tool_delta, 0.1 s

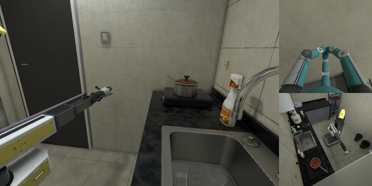R -277 379 1283, 29 3 96, 84 -50 -23, 0, tips 0 -7 147, 6 4 147, -7 4 146. Camera 1192, 0 31 95, 100 0 0

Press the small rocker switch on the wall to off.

R547503499493518501500t500504498i496498498m505498497
